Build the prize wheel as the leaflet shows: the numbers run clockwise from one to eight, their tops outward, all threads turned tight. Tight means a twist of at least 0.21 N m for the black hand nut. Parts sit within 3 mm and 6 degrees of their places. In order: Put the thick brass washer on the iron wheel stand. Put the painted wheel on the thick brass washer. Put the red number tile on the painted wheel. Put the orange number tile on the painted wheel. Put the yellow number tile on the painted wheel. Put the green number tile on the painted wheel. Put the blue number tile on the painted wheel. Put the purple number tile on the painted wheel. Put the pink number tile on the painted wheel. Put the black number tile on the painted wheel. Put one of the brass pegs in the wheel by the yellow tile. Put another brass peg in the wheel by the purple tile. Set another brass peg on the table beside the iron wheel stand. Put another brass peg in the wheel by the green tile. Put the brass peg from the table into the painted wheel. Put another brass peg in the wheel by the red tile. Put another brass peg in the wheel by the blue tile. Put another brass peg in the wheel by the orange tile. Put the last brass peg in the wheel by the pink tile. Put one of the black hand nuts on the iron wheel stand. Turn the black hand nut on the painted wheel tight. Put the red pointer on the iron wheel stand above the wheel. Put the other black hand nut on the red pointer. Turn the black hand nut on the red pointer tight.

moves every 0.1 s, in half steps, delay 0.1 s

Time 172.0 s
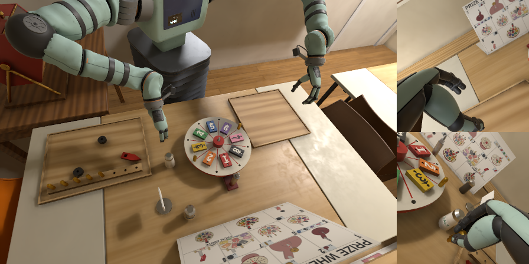C556 R480648346500600496533496406004t513532604i518546605m503551605e414563352 L609626384473596487459501591058t513496604i518426605m504426605e605561480

R595496571500480500500e608518478
R591498568498480501500e609520487
R583500562497482499500e601518496
R566508551499484498500e582520504
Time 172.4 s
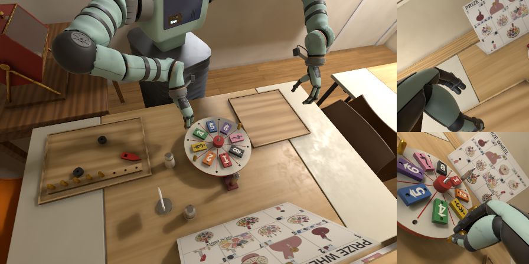C556 R501647361499600495547496412004t513532604i518546605m503551605e438568347 L609626384473596487459501591058t513496604i518426605m504426605e605561480

R547516539500488500500
R524512520500494500500
hold
R498502501t500507498i500496498 L498500501
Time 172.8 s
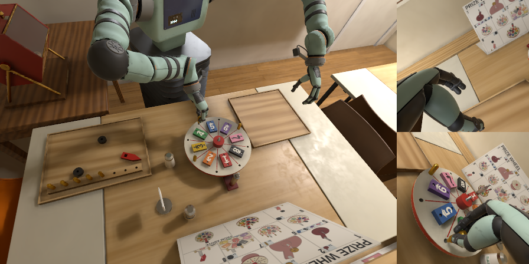C556 R512649370499600494554495416004t513532604i518546605m503551605e452572347 L609626384473596487459501591058t513496604i518426605m504426605e605561480

Rt500506499i500497499
hold
Rt500507498m501496498
R498502501
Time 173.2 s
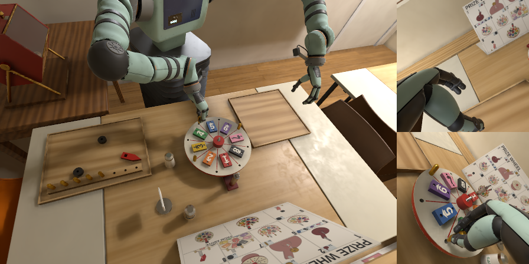C556 R512650370500600494554495416004t513531605i518546605m503550605e451572347 L609626384473596487459501591058t513496604i518426605m504426605e605561480

R498506501499500498500
R498510501
R498512501499500498500
R498516501
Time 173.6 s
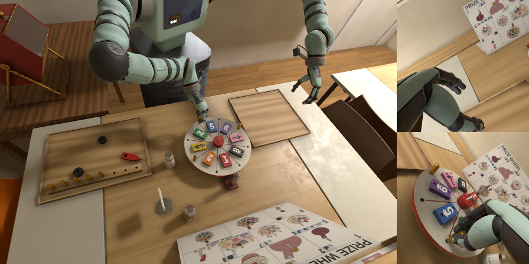C556 R512651370500600494554495416004t513532605i518546605m503551605e451573347 L609626384473596487459501591058t513496604i518426605m504426605e605561480

R498520501
R498518501
R498512501t499507497m500495498
Ri500497499
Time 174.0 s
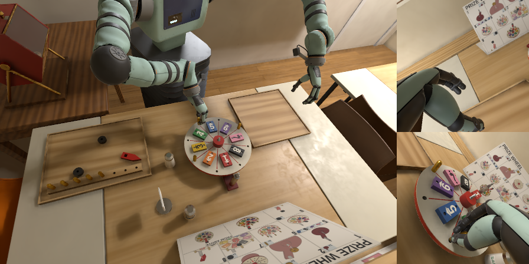C556 R512654370501600493554494416002t513533604i518544604m503551605e452575347 L609626384473596487459501591058t513496604i518426605m504426605e605561480

Rt501505498i500498499m500499500
R498502501t501505499i499497499
Rt500499502i500498501m500499502
Rt500500502
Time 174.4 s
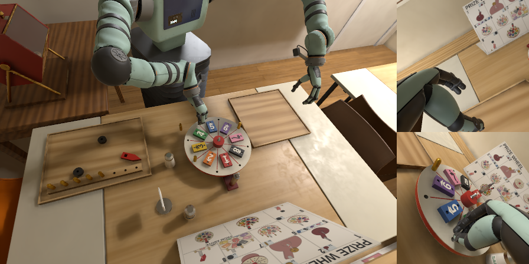C556 R512654370501600493554494416000t513536603i518544604m504547603e452576347 L609626384473596487459501591058t513496604i518426605m504426605e605561480

Rt500501501m500497501
Rm500496500
Rt501505499i499496499m500499500
Rt501508497i499494498m500499499
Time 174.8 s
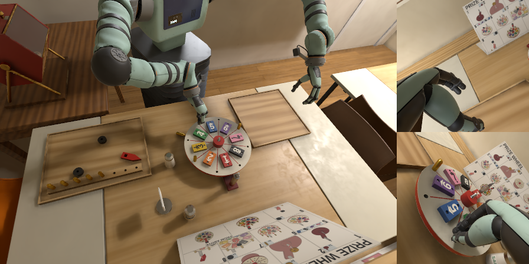C556 R512654370501600493554494416000t512535605i518543606m503544605e452576347 L609626384473596487459501591058t513496604i518426605m504426605e605561480

Rt501505499i499496499
hold
Rt501504499
Ri500497499
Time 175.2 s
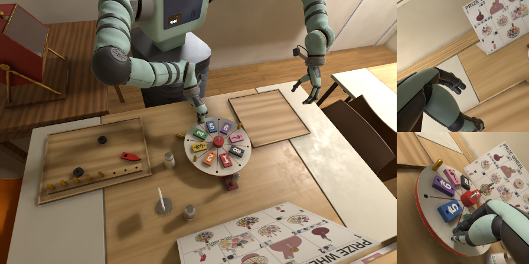C556 R512654370501600493554494416000t512536605i517542606m503544604e452576347 L609626384473596487459501591058t513496604i518426605m504426605e605561480

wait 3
Rt501504498i500498499
hold
hold
Rt501505498i500498499
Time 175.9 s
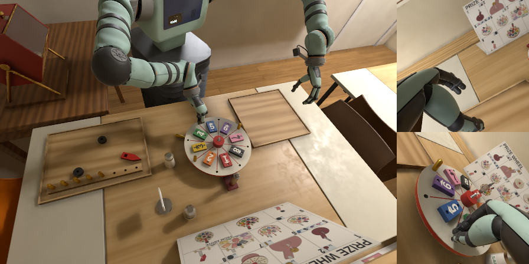C556 R512654370501600493554494416000t511535605i518541605m503544604e452576347 L609626384473596487459501591058t513496604i518426605m504426605e605561480

Rt501504499i500499500
Rt501498500i501505501m500505501
Rt501489500i501513502m500511501
Rt501484500i501518501m500514501
Ri500516501
Rt500492500i499509499
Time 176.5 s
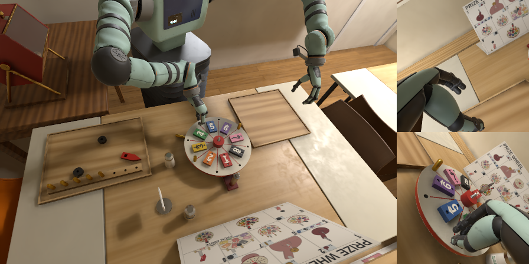C556 R512654370501600493554494416012t512527605i519550607m503553605e452576347 L609626384473596487459501591058t513496604i518426605m504426605e605561480

Ri499504498
Rt501500500
Ri500500499
Rt500501500
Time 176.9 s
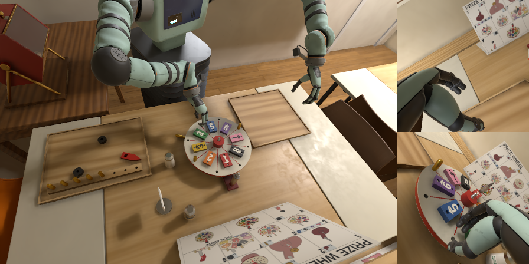C556 R512654370501600493554494416027t512519605i518558605m503558605e452576347 L609626384473596487459501591058t513496604i518426605m504426605e605561480

R498494501
R498474501
R492458498500502500500
R473462483500506500500e466460495
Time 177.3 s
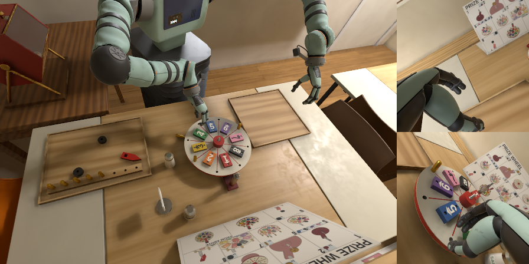C556 R512652369501600493554494416026t513520605i518558605m503558605e451574347 L609626384473596487459501591058t513496604i518426605m504426605e605561480

R450476468502510499500e442466498
R426492452502516499500
R409502441502520499500
R402510436502522499500
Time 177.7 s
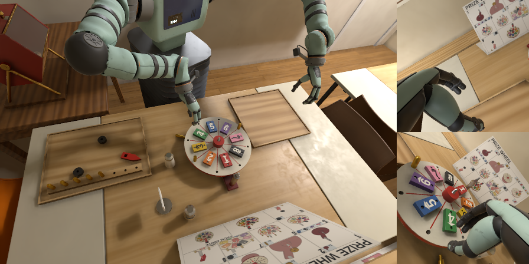C556 R502646363501600494547495412026t513520605i518558605m503558605e438567347 L609626384473596487459501591058t513496604i518426605m504426605e605561480

R401512434502522499500e397476523
R401512434503522501500
R401512434501522502500
R399512435500522500500
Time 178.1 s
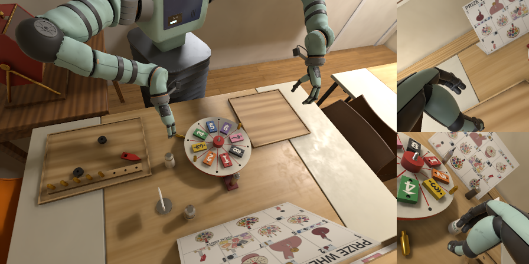C556 R480648348501600496532496405026t513520605i518558605m503558605e415563352 L609626384473596487459501591058t513496604i518426605m504426605e605561480

R399512435502524499500
R399512435503524501500
R400512433501522502500
R401510434501522502500
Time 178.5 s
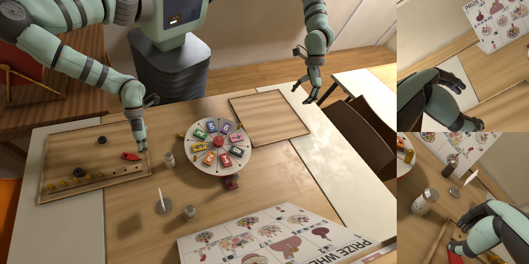C556 R458650334501600498516498401026t513520605i518558605m503558605e398559361 L609626384473596487459501591058t513496604i518426605m504426605e605561480

R399510435500522500500
R402512436500522500500
R408510439503522501500
R425508450501518502500
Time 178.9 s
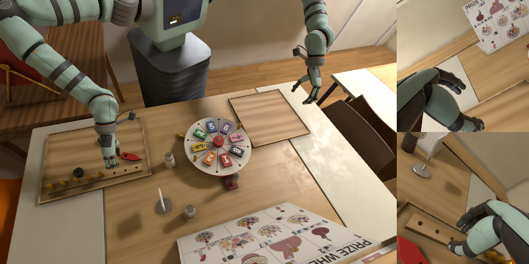C556 R437653319500600499499499400026t513520605i518558605m503558605e390557367 L609626384473596487459501591058t513496604i518426605m504426605e605561480

R447506467500512500500
R473504486
hold
R500500500498500501500
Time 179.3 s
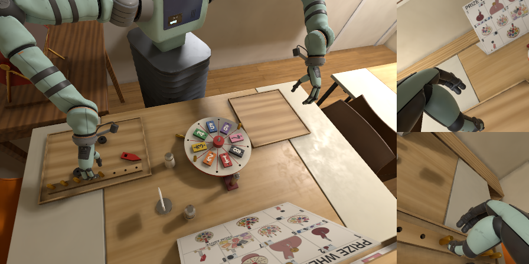C556 R425654311500600501490501401026t513520605i518558605m503558605e389557369 L609626384473596487459501591058t513496604i518426605m504426605e605561480

R501500502
R501506502
R501522502
R501536502500498500500e520512479
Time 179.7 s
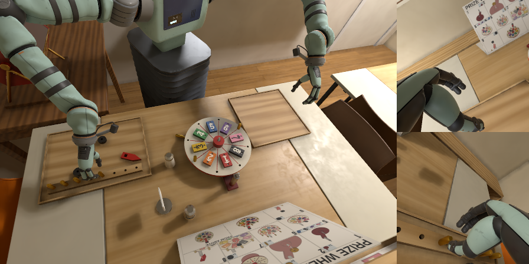C556 R425654311500600500490500401026t513520605i518558605m503558605e389557368 L609626384473596487459501591058t513496604i518426605m504426605e605561480

R499538503
R498528501
R499516503
hold
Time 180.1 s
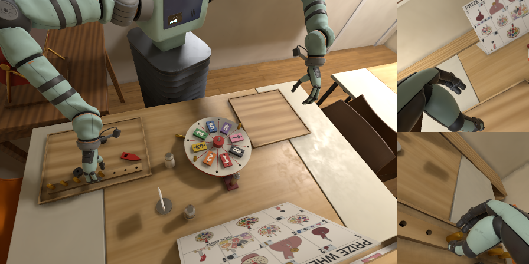C556 R425661311500600500491500400026t513520605i518558605m503558605e393560365 L609626384473596488459500591058t513496604i518426605m504426605e605561480

hold
Rt500501500i500499500m500499500
Rt500505500i500495500m500495500
hold
Rt500505500i500495500m500495500
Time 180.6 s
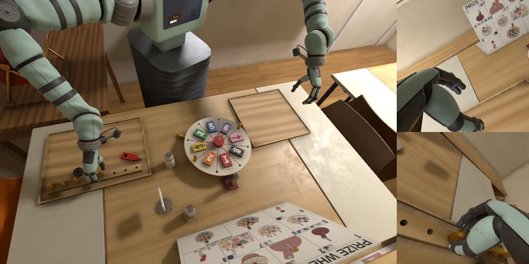C556 R425662311500600500491500400023t513521605i518557605m503557605e393560364 L609626384473596487459501591058t513496604i518426605m504426605e605561480

Rt500505500i500495500m500494500
Rt500504500i500495500m500495500
Rt500505500i500495500m500494500
Rt500505500i500495500m500494500
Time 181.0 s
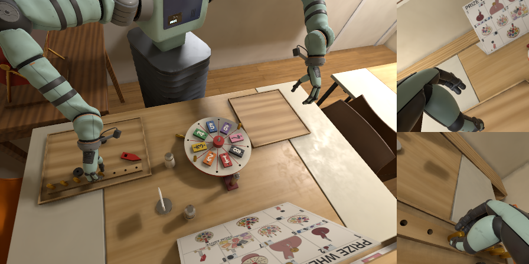C556 R425662311500600500491500400011t513527605i518551605m503550606e393560364 L609626384473596487459501591058t513496604i518426605m504426605e605561480

Rt500500499i500494500m500499500
Rt500503499i500498499m500498499
Rt500508497i499497498m500497498
Rt501512497i499497498
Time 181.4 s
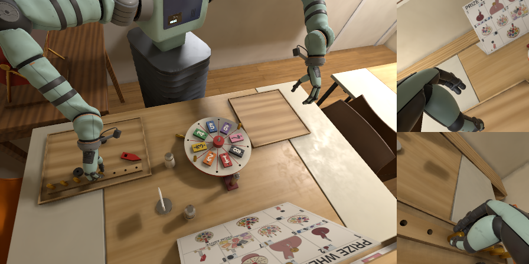C556 R425662311500600500491500400008t513527605i518547606m503548606e393560364 L609626384473596487459501591058t513496604i518426605m504426605e605561480

Rt501510497
hold
Rt500507498i500495498m501496498
hold
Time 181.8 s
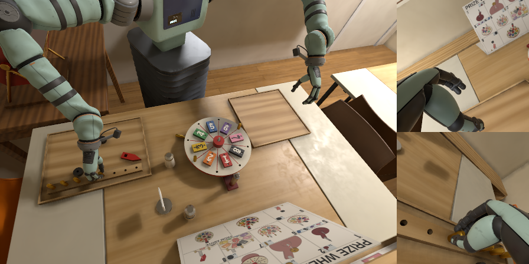C556 R425662311500600500491500400006t513530604i518548605m503548606e393560364 L609626384473596487459501591058t513496604i518426605m504426605e605561480

hold
R500488500
R504474502
R519466516500496500500
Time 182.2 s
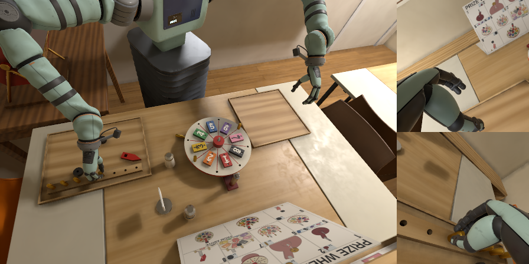C556 R425661311500600500491500400006t513529604i518547605m504548606e392559365 L609626384473596488459501591058t513496604i518426605m504426605e605561480

R539466530498490501500
R562474544498486501500
R581484556500482500500t500510497i499495498
R594490564499480498500t500511497i499494498m500495498
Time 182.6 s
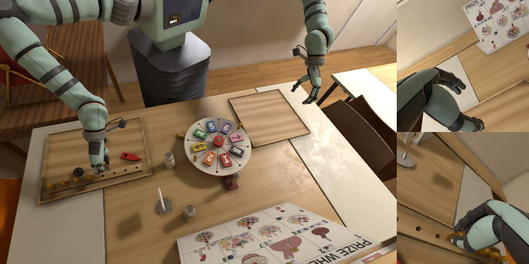C556 R433654316499600499497499400006t513529604i518547605m504548606e391557367 L609626384473596487459501591058t513496604i518426605m504426605e605561480

R600492567499478498500
R601492569500476500500e543512467
R602492571498476501500e553514460
R602492571497478499500e561518458
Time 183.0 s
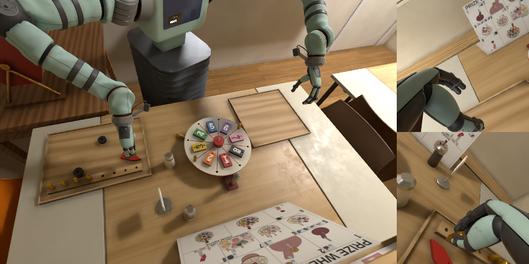C556 R455651331500600498513498401005t513530605i518547605m503548606e397559362 L609626384473596487459501591058t513496604i518426605m504426605e605561480

R601492569499478498500e570518457
R601492569500478500500e580520458
R600492570500478500500e592522462
R601492569499476498500e600520469
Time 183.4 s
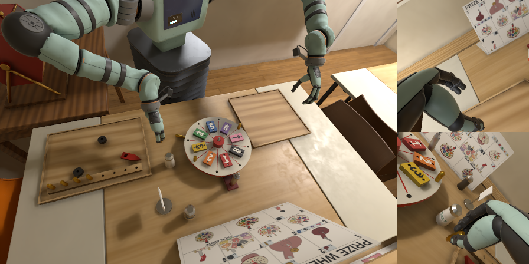C556 R477649346500600497530497405005t513530605i518547605m503548606e412563352 L609626384473596487459501591058t513496604i518426605m504426605e605561480

R601492569497476499500e609520475
R599494569498478501500e612518483
R591498564500480500500e606518493
R574506551500484500500
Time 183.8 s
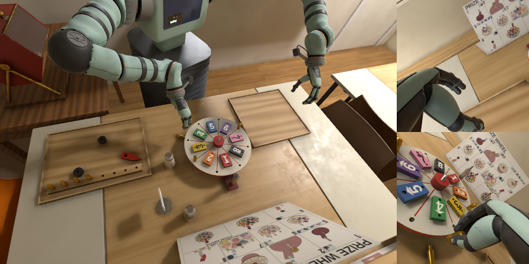C556 R499648361500600495546496411005t513530605i518547605m503548606e436568347 L609626384473596488459501591058t513496604i518426605m504426605e605561480

R552514539500488500500
R527510521499492498500
R507504507t500509497i499495498
Rt500508497
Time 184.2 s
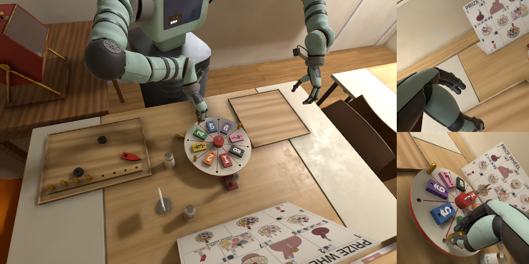C556 R512649369500600495554495416005t513530605i518547605m503548606e450571347 L609626384473596487459501591058t513496604i518426605m504426605e605561480

Rt500507498m500496498
hold
Ri500496499
R498502501503500501500
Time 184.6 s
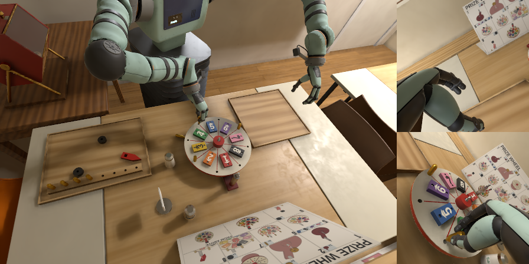C556 R512649369501600495554495416006t513529605i517547605m503548606e450571347 L609626384473596487459501591058t513496604i518426605m504426605e605561480

R498504501505500504500
R500504500506500506500
hold
hold
